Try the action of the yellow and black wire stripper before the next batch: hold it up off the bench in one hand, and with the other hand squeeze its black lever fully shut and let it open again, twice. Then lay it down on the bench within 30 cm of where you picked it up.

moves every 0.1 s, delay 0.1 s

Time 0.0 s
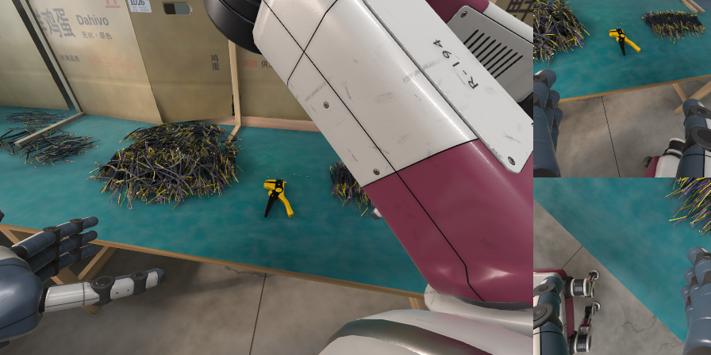C537 R564571332478594527578500562126t500425645i523574647m500574647r477574647e501492307 L448567295545548575588492453126t500576645i523426647m500426647r477426647e373510195

hold
Rr500503499
Rr500511495
Rr500517491
Rr500520489
Rr500514491
Rr500513490
Rr500506495
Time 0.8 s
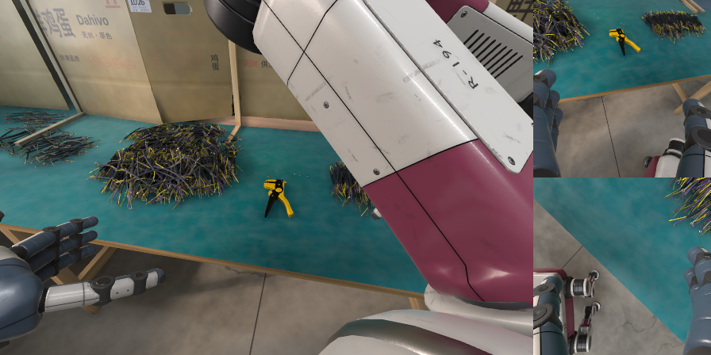C537 R564571332478594527578500562126t500425645i523574647m500574647r477595636e501492307 L448567295545548575588492453126t500576645i523426647m500426647r477426647e373510195

Rr500505496
Rr500503497
Rr500504496
R499502502500499501500
R497505506501497501500r500504497
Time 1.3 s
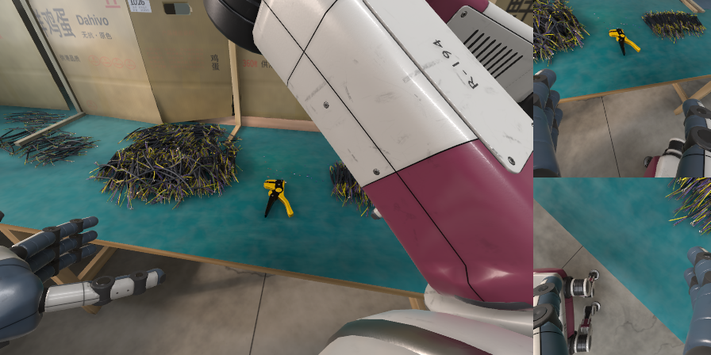C537 R564571332478594527578500562126t500424645i523574647m500574647r477599633e501492307 L448567295545548575588492453126t500576645i523426647m500426647r477426647e373510195

R494509510502495502500
R491512514504493503500
R488516517505492504500
R485519520506491505500
R481522523507489507500
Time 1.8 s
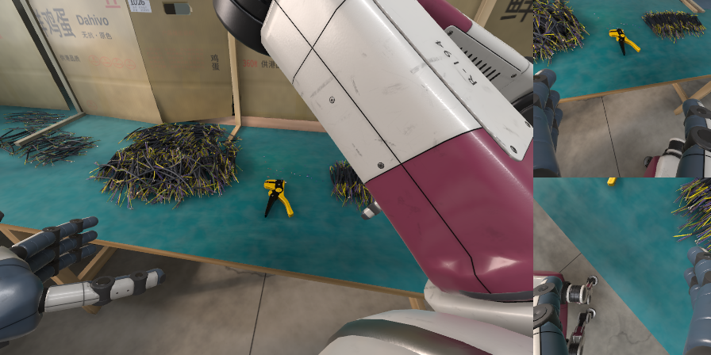C537 R560576338471591529572500570126t500424645i523574647m500574647r477603629e503494310 L448567295545548575588492453126t500576645i523426647m500426647r477426647e373510195

R477525525509488508500
R474527527511488509500
R469528528513489511500e517508519
R464528529515490512500e519509519
R460528529518492513500e520511520
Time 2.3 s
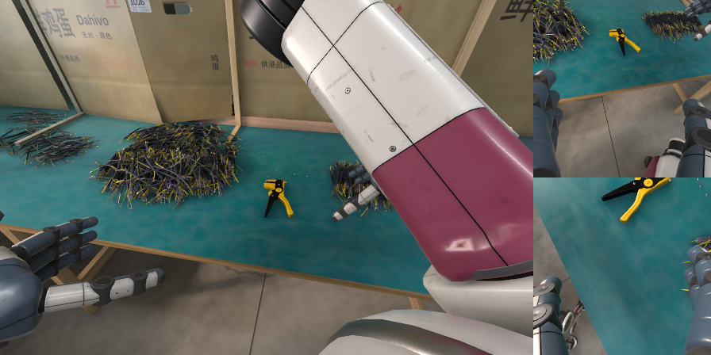C537 R547589351452581535556498583126t500424645i523574647m500574647r477603629e510498319 L448567295545548575588492453126t500576645i523426647m500426647r477426647e373510195

R457526529520494513500e521512520
R455523530521497513500e521511519
R455518531522501513500e522512518
R456513531522505513500e523515518
R458510531521509512500e524516518
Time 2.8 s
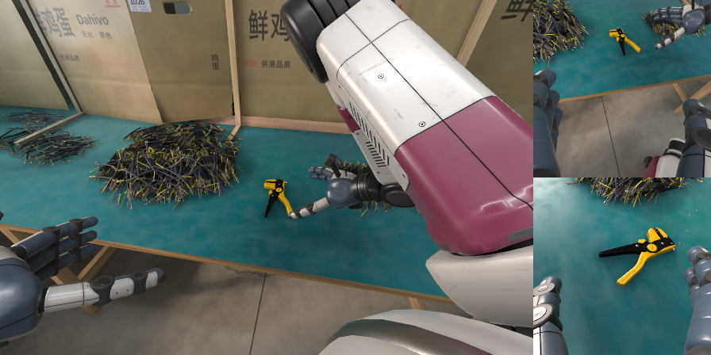C537 R524601367433552553551480584126t500424645i523574647m500574647r477603629e520504329 L448567295545548575588492453126t500576645i523426647m500426647r477426647e373510195

R461507533520514510500e525518517
R467502534518519509500e525516515
R474498532514523508500e525516513
R480497531510526506500e525516512
R486497530505529505500e525516511
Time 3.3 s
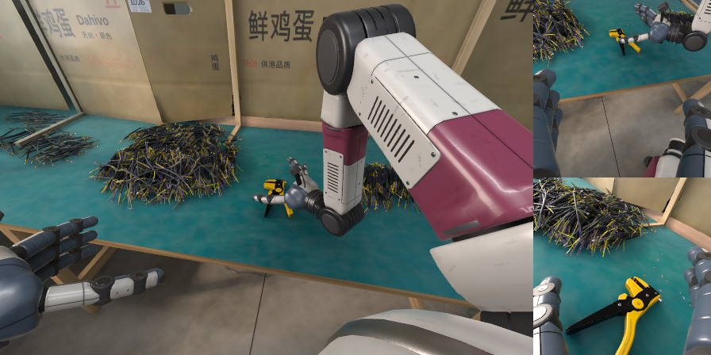C537 R505603385445519581575467558126t500424645i523574647m500574647r477603629e532513337 L448567295545548575588493453126t500576645i523426647m500426647r477426647e373511195

R492495527501530504500e527515510
R498494522496530504500e527515508
R503495518491528504500e526512506
R505497514487527504500e525512505
R505498510483524505500e525512504
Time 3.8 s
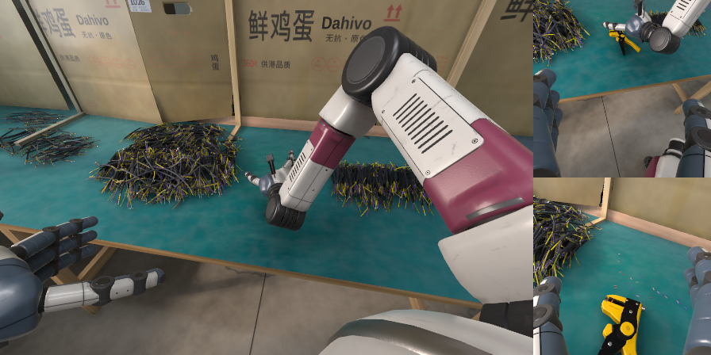C537 R503601398492518598595473512126t500424645i523574647m500574647r477603629e545520342 L448567295545548575588493453126t500576645i523426647m500426647r477426647e373510195

R505496506481521506500e525509502
R505496502480518507500e524508501
R503495500479515508500e523507500
R501494498479512509500e522508500
R500492497480509510500e522506499
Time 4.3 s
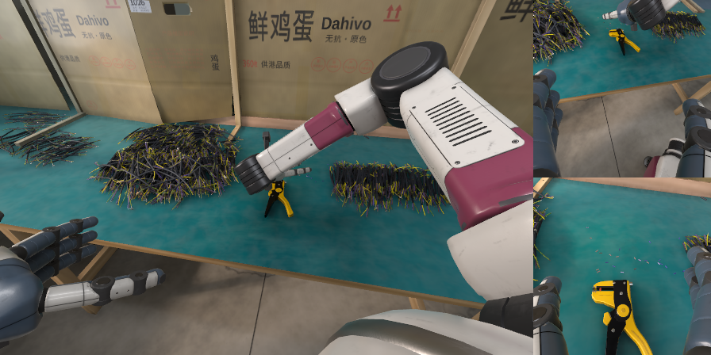C537 R506600400523550583597482484126t500424645i523574647m500574647r477603629e557526343 L448567295545548575588492453126t500576645i523426647m500426647r477426647e373511195

R499490496481507510500e520506499
R498489496483505510500e518504498
R497489496485503510500e515504498
R497488497488501509500e513503498
R497489497490501508500e511503498
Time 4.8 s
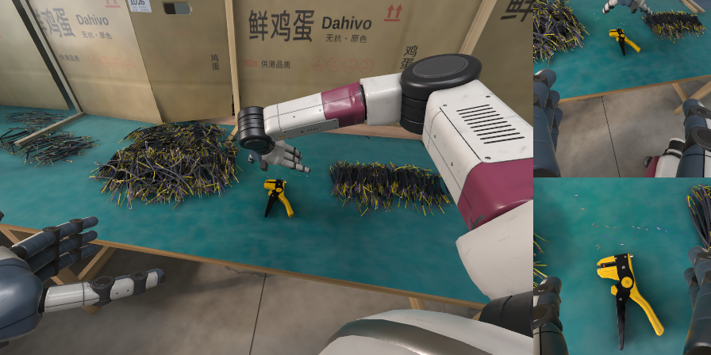C537 R505596397520578559597493477126t500424645i523574647m500574647r477603629e567528342 L448567295545548575588492453126t500576645i523426647m500426647r477426647e373510195

R498491498492500506500e508503499
R498493498495500505500e506502499
R499496499497500503500
hold
hold
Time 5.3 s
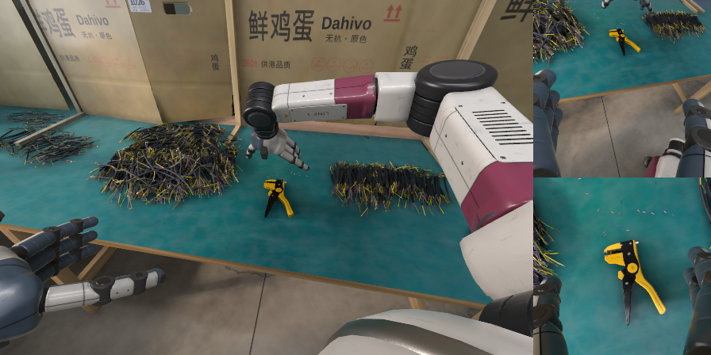C537 R504592396512586549597500476126t500424645i523574647m500574647r477603629e571529342 L448567295545548575588492453126t500576645i523426647m500426647r477426647e373511195

hold
R500511501t500507500i500494500m500494500
R500524503t500512500i500488500m500488500
R500537506t500512500
R501542509t500510499i500491499m500491499
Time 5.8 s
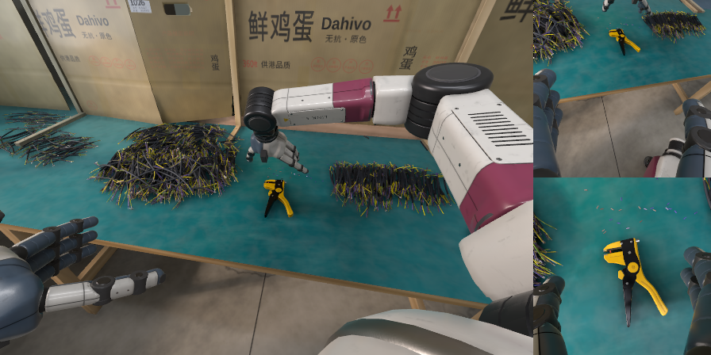C537 R503596397512587549597500477120t500430646i523568647m500568647r477603629e570531342 L448567295545548575588492453126t500576645i523426647m500426647r477426647e373511195

R502540510t500506502i500496501m500496501r500499501
R502534510t500497500i500498500m500498500r500499500
R502525509t500499500i500499500m500499500r500499500
R502517508t500501498r500501499
R501509505t500504499i500501500m500501500
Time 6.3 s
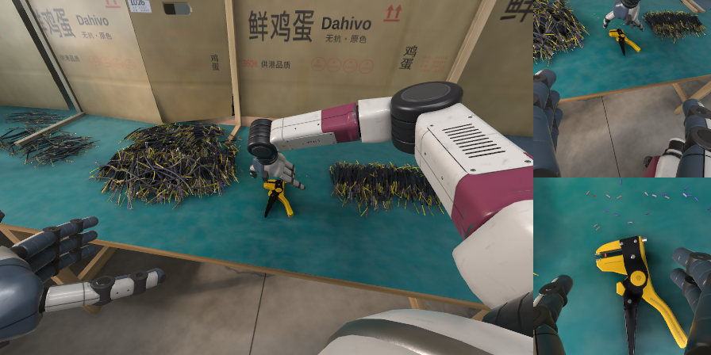C537 R504615402512587548597499476105t500436646i523559647m500559647r477601630e566538343 L448567295545548575588492453126t500576645i523426647m500426647r477426647e373511195

Rt500515501i500489501m500489501r500499502
Rt500502500i500499500m500499500r500500501
Rt500508501i500494500m500494500r500497503
Rt500495499i500505499m500505499r500500499
R500504502t500504499i500494499m500494499
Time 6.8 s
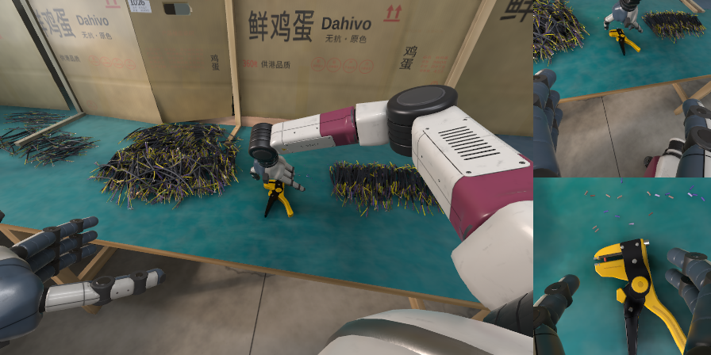C537 R504617403512587549597500477092t500444646i523554647m500554647r477602630e565539344 L448567295545548575588492453126t500576645i523426647m500426647r477426647e373511195

R502511506t500508499i500490499m500490499
R503517508t500511500
R503518509500501501500t500510500i500488500m500488500
R502515509i500487500m500487500
R502512507t500505499i500488500m500488500
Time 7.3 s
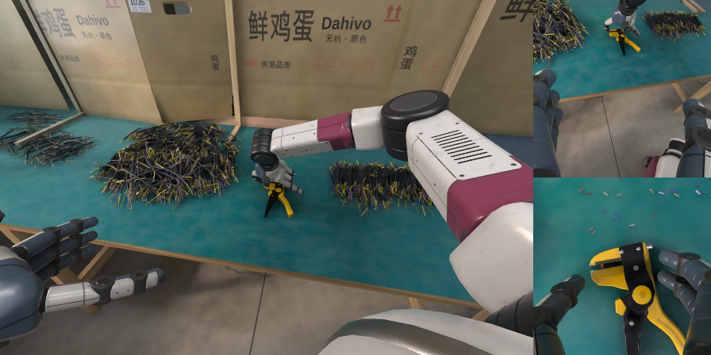C537 R505623406512587548597500476074t500452645i523544646m500544646r477598633e564542344 L448568295545548575588492453126t500576645i523426647m500426647r477426647e373511195

R501509505t500506499i500495500m500500501
R501507503t500494500i500496500m500501500
R501506502t500509500i500492499m500488499r500503497
R501505501t500524497i500482496m500475496r500500499
Rt500538492i500475494m500469493r500497502
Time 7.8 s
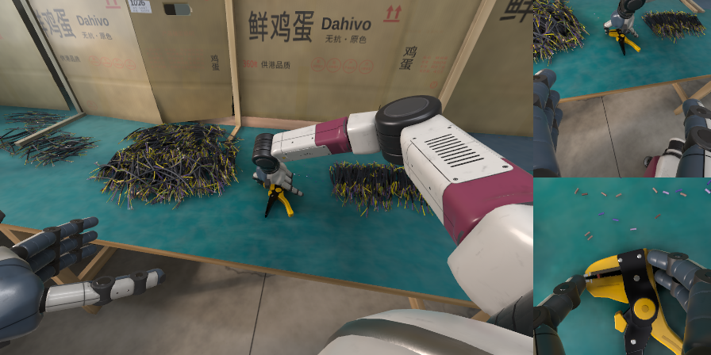C537 R506626408512587549597501476072t500452645i523534646m500541647r477598633e563544344 L448568296545548575588492453126t500576645i523426647m500426647r477426647e373511195

Rr500496503
Rt500538490i500474493m500468492r500496503
Rm500467492r500498502
Rt500537491r500498501
Rr500498501
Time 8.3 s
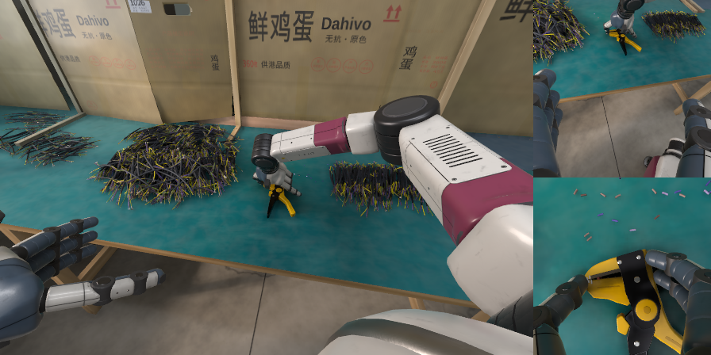C537 R506626408513586549597500475067t500455645i523532646m500540647r477591639e562544344 L448568295545548575588492453126t500576645i523426647m500426647r477426647e373511195

hold
Rr500495503
Rr500494504
hold
Li500495498r500495498
Rr500496502 Li500487494r500487494
Li500481490r500481490
Li500484491r500484491
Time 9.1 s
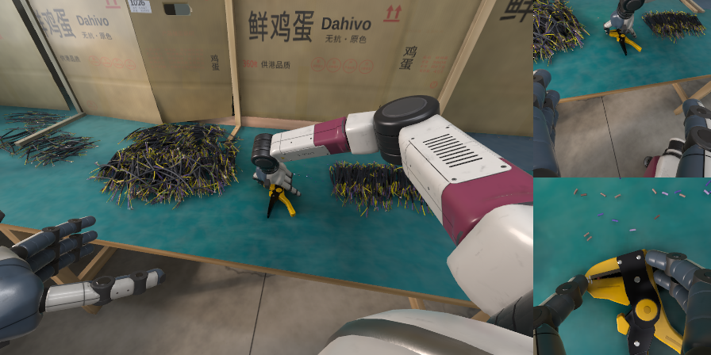C537 R506626408513586549597500475067t500455645i523532646m500540647r477589639e562544344 L448568295545548575588492453126t500576645i523419644m500426647r477419644e373511195

Rr500494503 Li500487491r500487491
Rr500493504 Li500488491r500488491
hold
Li500494495r500494495
R500501500 L501501503t500496500m500504500
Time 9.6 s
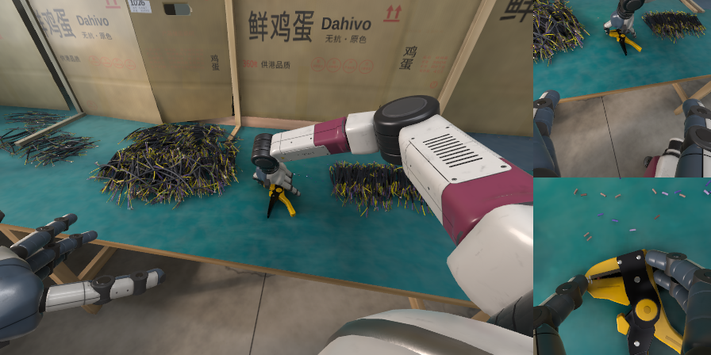C537 R506626408513586549597500475067t500455645i523532646m500540647r477588640e562544344 L448567295545548575588492453126t500576645i523398630m500426647r477398630e373511195

R500495500e506501500 L506503515500500502500t500488500m500512500
R499487499 L513505529501500505500t500490503i500500499m500514504r500500499
R498480499499505503500r500494503 L520508542502500507500t500499500i500498498m500501500r500498498
R498476497499512506500 L523510548502500508500t500499499m500502499
R496476493498517507500 L524512550502500508500m500499498
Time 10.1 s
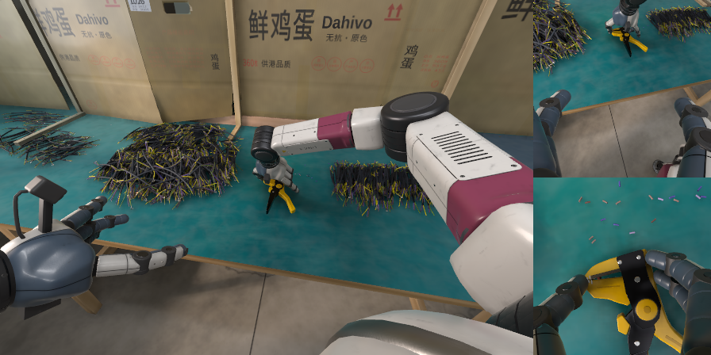C537 R506621407512587548596501473067t500455645i523532646m500541647r477583643e564542344 L453569305542550576588498452112t500567647i523401632m500437649r477401632e376510209

R495476491497519507500r500497501 L524513551503499508500m500501499
R492476489497519508500 L523515551503499508500t500497499m500501499
R491478487498519508500 L523517551503499508500t500489502i500499499m500519502r500499499
R490480485498519508500 L522520550503500509500t500498500i500497498m500501500r500497498
R489483482497520508500 L521523548502500509500t500491501i500499499m500513501r500499499e536514544
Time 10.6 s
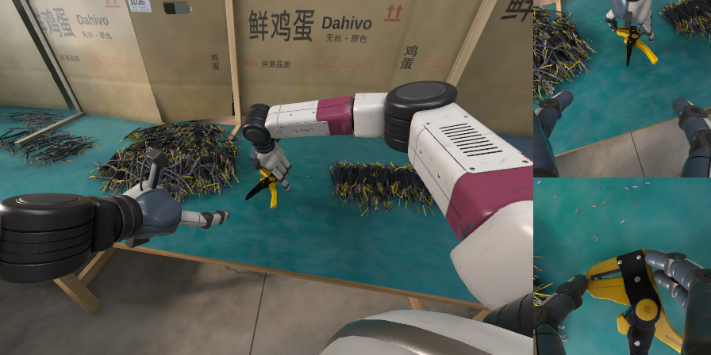C537 R502608402514591540580514441067t500455645i523532646m500541647r477578645e563538344 L466577335533553578587514453099t500562646i523400632m500444648r477400632e390512239

R488484480497520508500 L519525545502499508500t500503499i500497497m500492499r500497497e535518539
R487486480497518507500 L516526540502499507500
R489490483498516506500 L511524529502499505500t500504499
R491493487498513505500 L507519519501500503500
R495496492 L503511509501500502500m500498499
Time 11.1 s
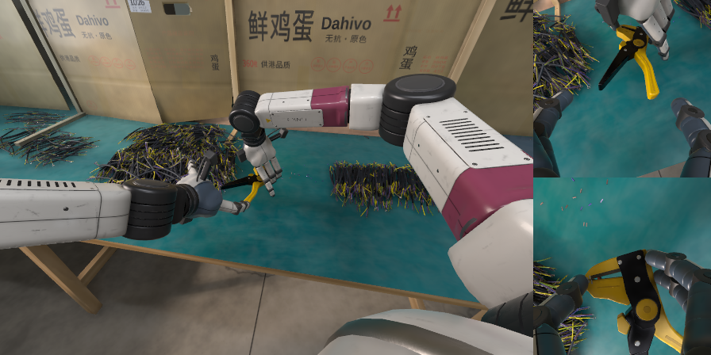C537 R496602392514594532554520418067t500455645i523532646m500541647r477578645e561535344 L473590355527555579585525454106t500563645i523398629m500439647r477398629e407520258

R498498496499502501500
R500500499
hold
hold
L503505506501499500500t500495500m500505500
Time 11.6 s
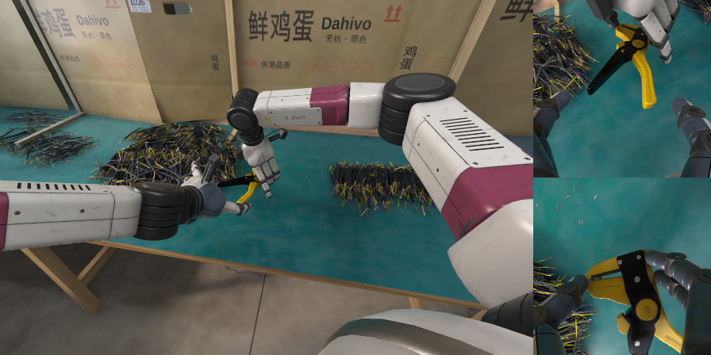C537 R495601391513594530551520416067t500455645i523532646m500541647r477578645e561534344 L474592356526555580584527454107t500563645i523397629m500438647r477397629e409522260

L505510512501499501500
L506512516501499502500t500495500m500505500
L506511515501500502500m500505500
L505509512501500501500m500505500
L503506509t500498500m500505500
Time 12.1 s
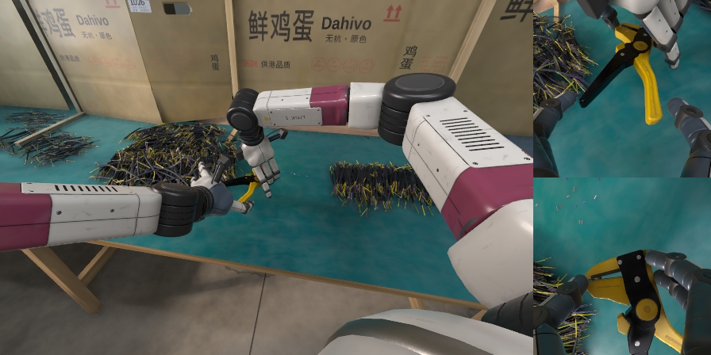C537 R495601391513594530551520416067t500455645i523532646m500541647r477578645e560534344 L476596363524554581584529455096t500558645i523397629m500444646r477397629e414527264

L502504506t500497500m500505500
L501503504t500497500m500506500
Lt500496500m500505500
Lt500496500m500506500
L501500499t500496500m500506500
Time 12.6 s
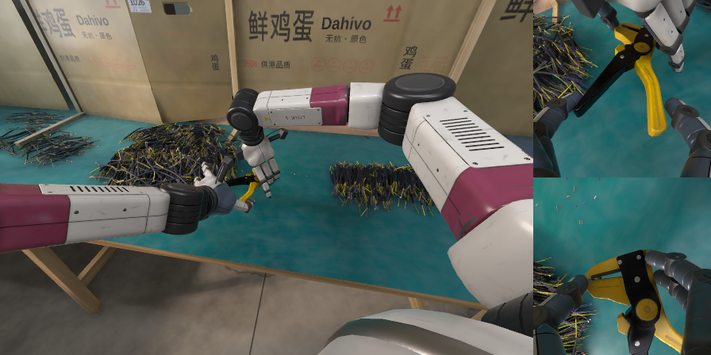C537 R495601391513594530551520416067t500455645i523532646m500541647r477578645e561534344 L477598365524554581584530455085t500555645i523397629m500452646r477397629e416529266

L502500498t500496500
L503501498t500496500m500500501
L503501498t500496500m500499500
L504501498t500496500
L504501498t500496500m500500499
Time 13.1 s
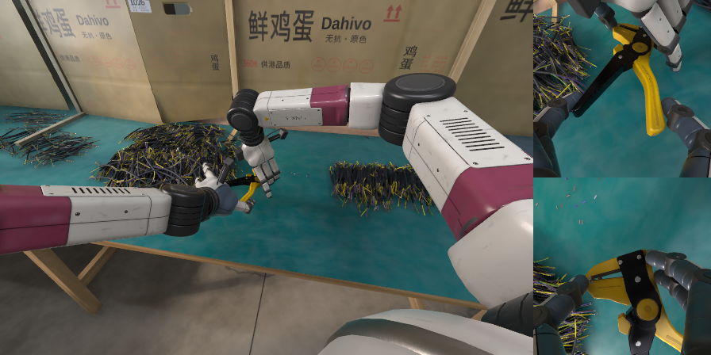C537 R495601391513594531551520416067t500456645i523533646m500541647r477578645e561534344 L478598364524554581584530455081t500551645i523397629m500451647r477397629e416529266

L504502498t500496500m500501500
Rm500466490 L503502498m500501500
L503501498
L504501498t500498500m500502501
L504501498m500502501
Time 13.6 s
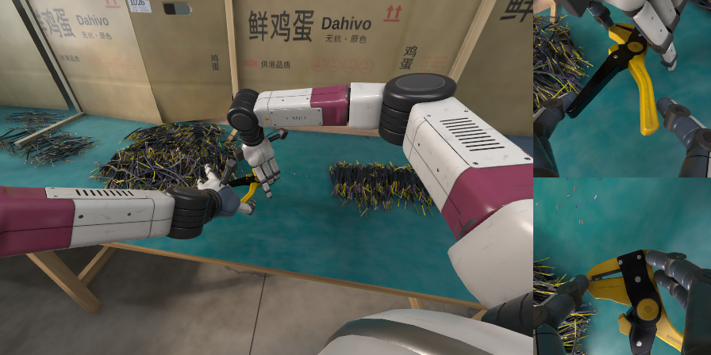C537 R495601391513594531552520417068t500456645i523533646m500541647r477578645e561534344 L480599364524554581584530455081t500546645i523397629m500447646r477397629e417530266

L503501498t500497500i500501501m500513501r500501501
L503501499t500483498i500505504m500536496r500505504
L503501499t500469494i500506505m500555487r500506505
Lt500468492i500506505m500553483r500506505
Lt500467489i500506505m500544481r500506505
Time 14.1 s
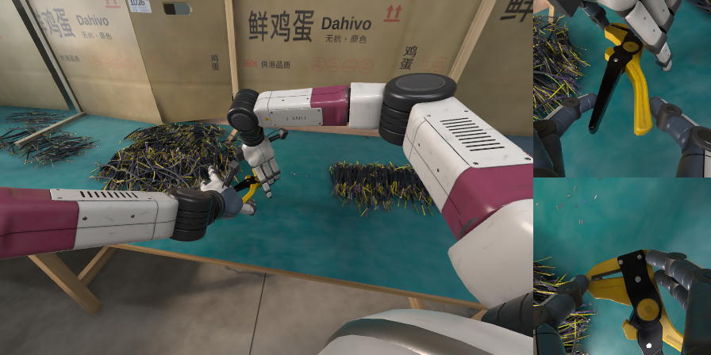C537 R495601391513594531551520417067t500456644i523533646m500541647r477578645e561534344 L481599363524554581584530455040t500533644i523402632m500475644r477402632e417530267

Lt500462485i500506505m500539482r500506505
Li500507505r500507505
Li500507504m500541480r500507504
L498499500t500482495i500501501m500524493r500501501
L497499501t500502500i500496497m500502499r500496497
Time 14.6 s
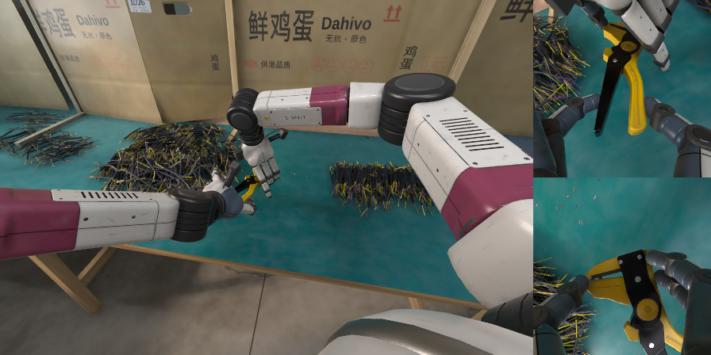C537 R495601391514594530550520416067t500456644i523533646m500541647r477578645e560534344 L481599363524554581584530455039t500529644i523411639m500472645r477411639e417530267

L496498502t500503500m500501499
L496498502t500504500i500498498m500499499r500498498
L496499502501500500500t500503499i500499499m500499499r500499499
L497499501t500505500i500494495m500496500r500494495
L497499501t500514500i500492494m500486501r500492494
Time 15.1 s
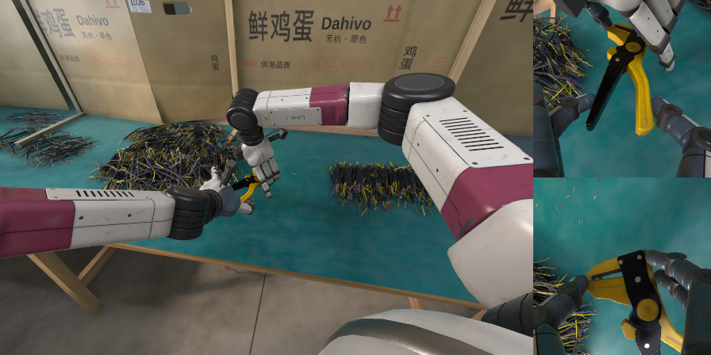C537 R495601391514594530551520416067t500456644i523533646m500541647r477578645e560534344 L479599364524553581584530455056t500539644i523411640m500465645r477411640e416530266

L498499501t500519500i500492494m500481501r500492494
L498499501t500519500m500482500
L498500501t500510500i500490492m500488499r500490492
L497499501t500501500m500496499
L497499501t500496500m500504500
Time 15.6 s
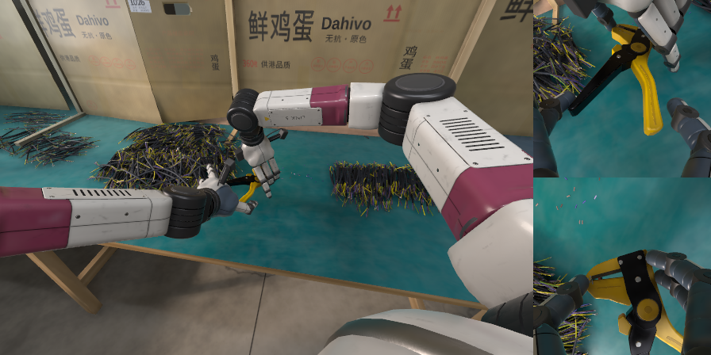C537 R495601391513594530551520416067t500456644i523533646m500541647r477578645e561534344 L478598364524553581584530455098t500558645i523403634m500442646r477403634e416530266

L497499501m500506501
L498499502
L498499501
Lm500502500
hold
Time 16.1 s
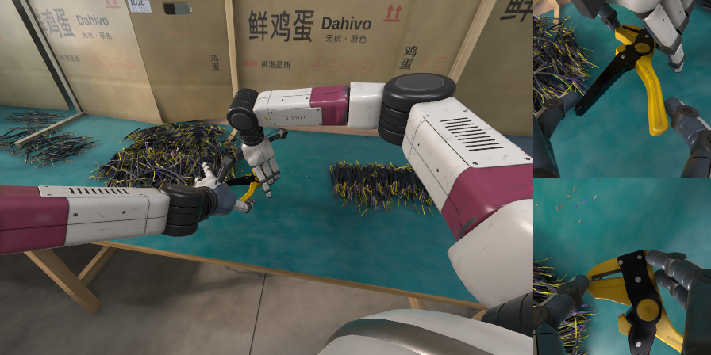C537 R495601391513594530551520416067t500456644i523533646m500541647r477578645e561534344 L477598365524553581584530455089t500554645i523399630m500447647r477399630e416529266

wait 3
L501499500499500501500t500495500i500499499m500505500r500499499
L503499500498499502500
L503499500498499502500m500505500
Lt500497500m500505500
L501500499m500501500
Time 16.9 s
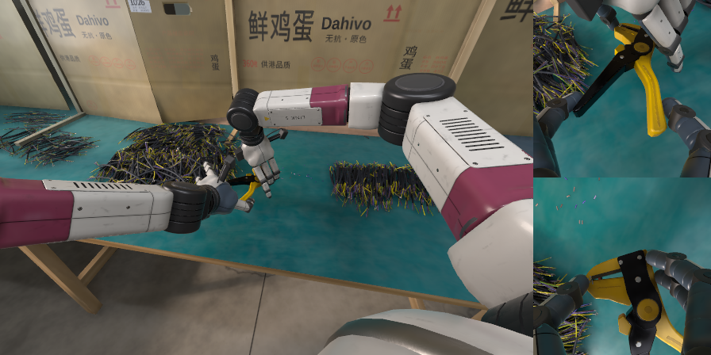C537 R495601391513594530551520416067t500456644i523533646m500541647r477578645e560534344 L478598365522555580584531456081t500551645i523399631m500452646r477399631e418527266

L503501498t500496501m500510500
L504501498t500481499i500501501m500531495r500501501
L504501498t500468496i500504503m500551486r500504503
L503501498t500465493i500507506m500550483r500507506
L502501499t500463489i500507506m500540483r500507506
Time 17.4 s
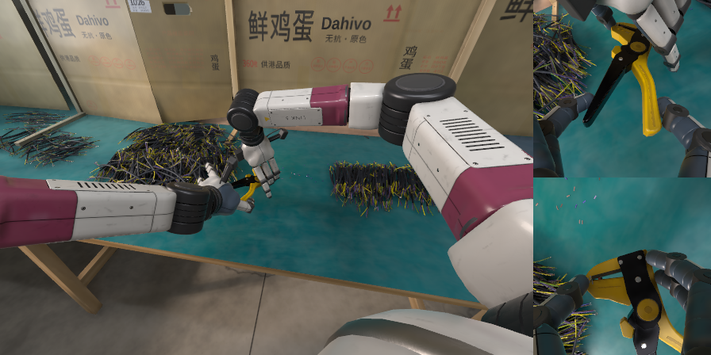C537 R495601391513594531551520416067t500456644i523533646m500541647r477578645e561534344 L479598364522555580584531455053t500542645i523401632m500471644r477401632e419527267

L502501499t500458484i500506505m500533485r500506505
L503501498i500506504m500534484r500506504
L503501498t500461485m500537483
L503501498m500540481
L503501498t500465486i500504502m500541480r500504502
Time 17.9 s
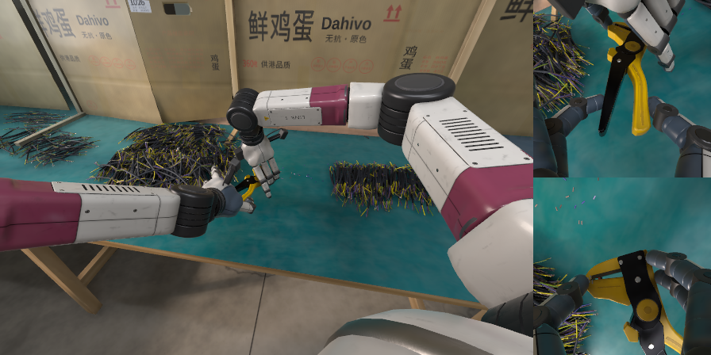C537 R495601391514594530550519416067t500456644i523533646m500541647r477578645e560534344 L480599363522555581584531456039t500533644i523410639m500476644r477410639e419527267

L504501498i500505503m500542479r500505503
Li500506503r500506503
Li500505503r500505503
L502501499
Li500504502r500504502
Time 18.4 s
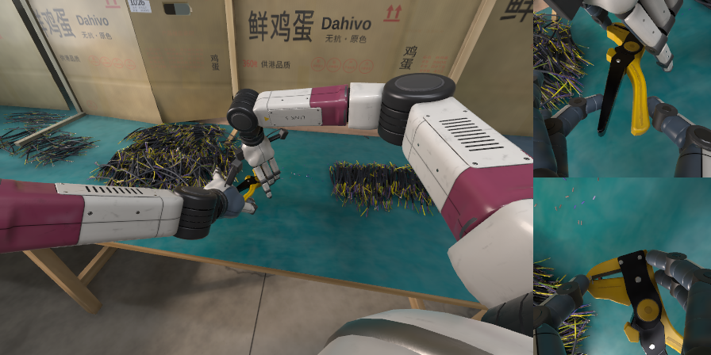C537 R496601391514594530551519416067t500456644i523533646m500541647r477578645e560535344 L481599363521555581585531457039t500532644i523416643m500476644r477416643e419528267

hold
hold
L501501499499503499500t500481495i500499500m500523493r500499500
Lt500501500i500498499m500501500r500498499
L500500500499503499500t500502500m500499500
L499499501t500503500m500499500
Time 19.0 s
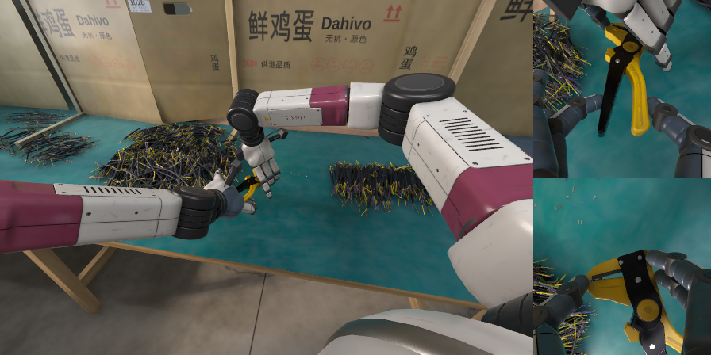C537 R496601391514594530551519416067t500456644i523533646m500541647r477578645e560535344 L481599363522555581584531456039t500533644i523419644m500475645r477419644e419528267

L498499501t500503500m500500499
L498500501t500507500i500494497m500495500r500494497
L497499501t500516500i500487492m500485500r500487492
L497499501t500523499i500484489m500478500r500484489
L497499501t500519499i500486490m500481499r500486490
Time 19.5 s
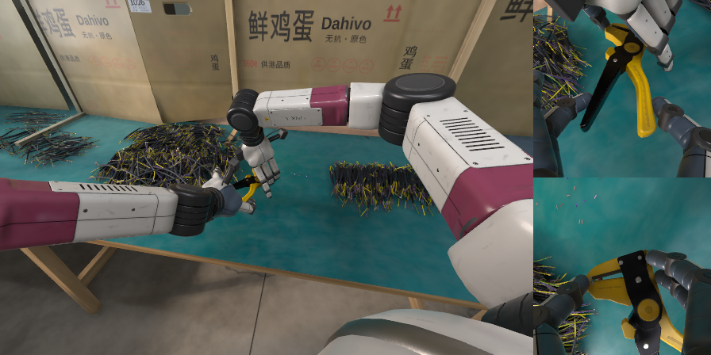C537 R495601391513594531552520417067t500456644i523533646m500542647r477578645e561534344 L480599364524555580583530454065t500542645i523414641m500459646r477414641e419527267

L497499501t500507500i500490492m500488499r500490492
L497499501t500499500i500494495r500494495
L497498502m500503501
L497498502i500496497m500507501r500496497
L498499501t500499500
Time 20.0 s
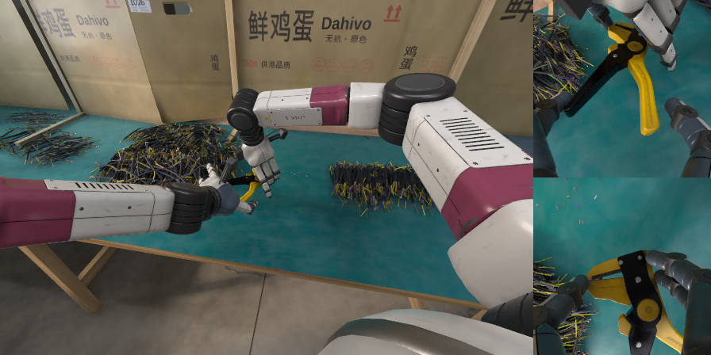C537 R495601391513594531551520416067t500456644i523533646m500541647r477578645e561534344 L479598364524555580583530454097t500556645i523400632m500440645r477400632e418527266

L498500501i500497497r500497497
Li500499499m500503500r500499499
hold
Lm500501500
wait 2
L496492488
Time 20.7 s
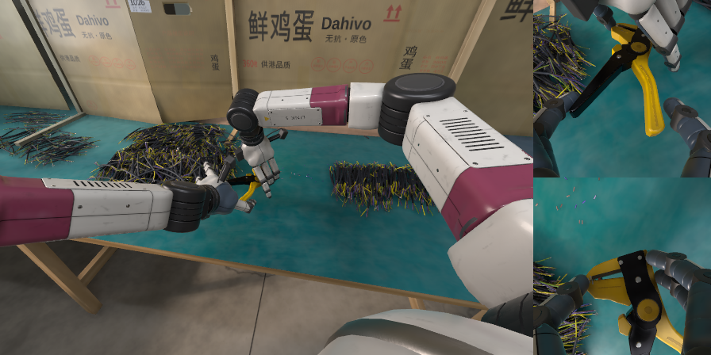C537 R495601391513594530551520416067t500456644i523533646m500541647r477578645e560534344 L478598365524555580583530454088t500554645i523397629m500448646r477397629e418526266

R500500501500499500500 L491485477
R503502506501495497500 L486481470
R507506512501490494500 L484483468e472485480
R510510517501485492500 L481485469e470487477
R511511519502482490500 L479486469
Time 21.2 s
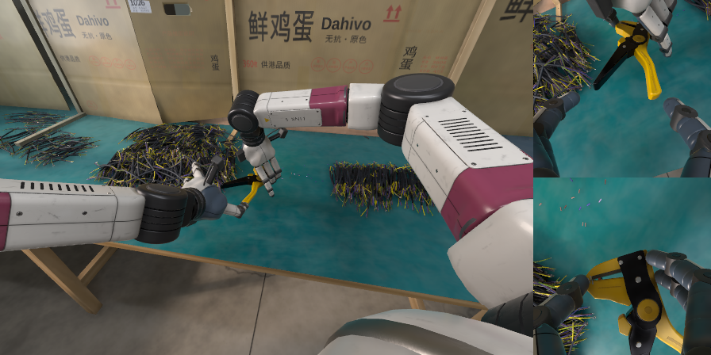C537 R497602394515593532558518420067t500456644i523533646m500541647r477578645e560535344 L473591353524555580584530454088t500554645i523397629m500447646r477397629e408520260

R512512519502482490500 L478485469
R511515517502482490500 L476488469
R510518516503481490500 L475491472
R508520514503481490500 L476492475
R508521512502482490500e500511500 L481493480
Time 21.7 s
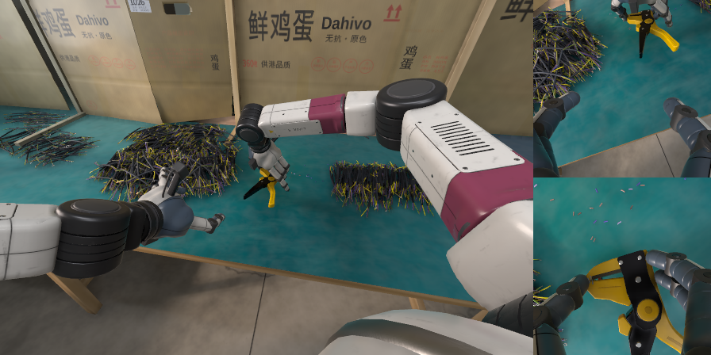C537 R503610403519589541583508444067t500456644i523533646m500541647r477578645e560537344 L462584337524555580584530454088t500554645i523397629m500448646r477397629e395514246

R506521510502484491500 L486496485
R504520507502487493500 L492499492
R503519504501491495500
R502518503501495498500
R502517502
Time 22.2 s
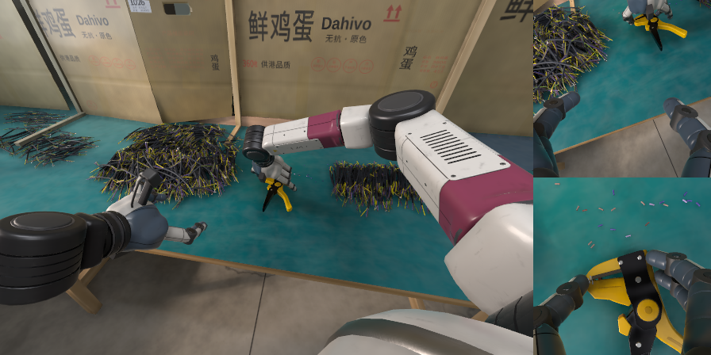C537 R505620408520585549594497466067t500456644i523533646m500541647r477578645e559542344 L455583331524555580583530454088t500554645i523397629m500448646r477397629e389512238

R501513501500500500500t500535493i500472492m500465490
R500509500
R499504500
R500503499
hold
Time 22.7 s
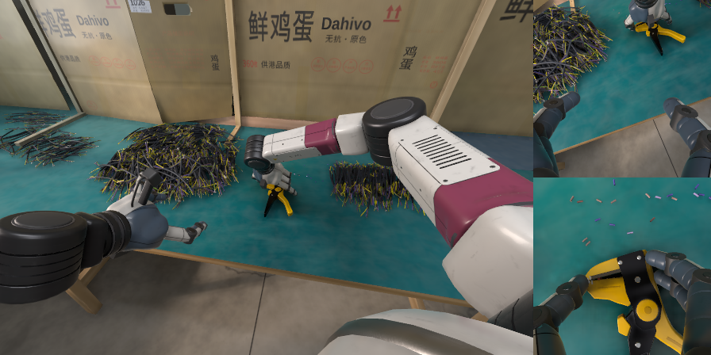C537 R506626409521584550595495469067t500455645i523532646m500541646r477579644e557545345 L455583331524555580583530454088t500554645i523397629m500448646r477397629e389512239

hold
hold
Rt500519498i500486497m500482497
Rt500501500i500500501m500500501r500500501
Rt500498500i500502500m500501500r500501500
Rt500497500i500503500m500502500r500500499
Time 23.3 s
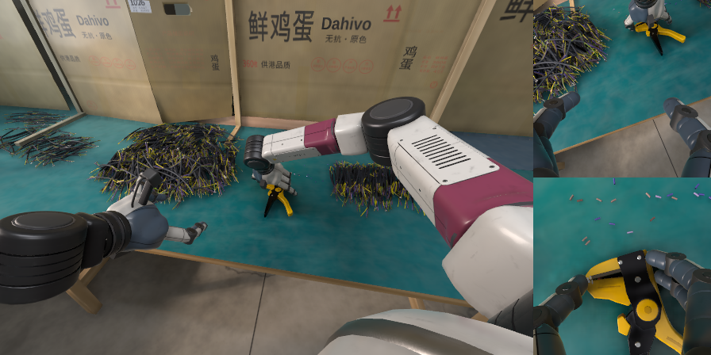C537 R506626409521584550595495469069t500455645i523533647m500542647r477579644e557545345 L455583331524555580583530454088t500554645i523397629m500448646r477397629e389512239

Rt500496500i500504499m500502499r500501499
Rt500492500i500512500m500506500r500504498
R500502500t500488500i500516500m500510500r500511494
Rt500488500m500506500r500519488
Rt500489500
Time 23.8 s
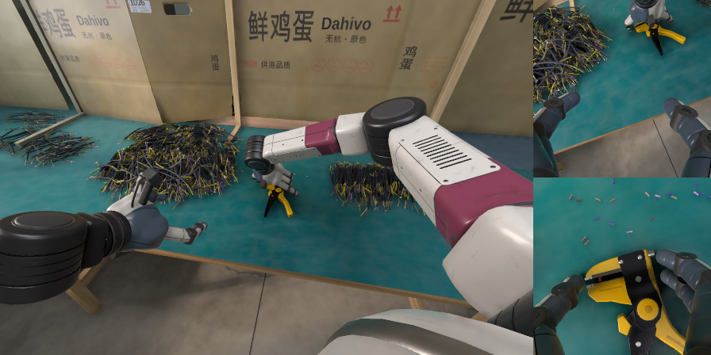C537 R506626409520584550595495469081t500450645i523543647m500549647r477584642e557545345 L455583331524555580583530454088t500554645i523397629m500448646r477397629e389512239

Rt500492499m500499500r500512491
R499496498r500506495
R498485495t500497499r500504497
R496471490t500503500
R493459483t500507501
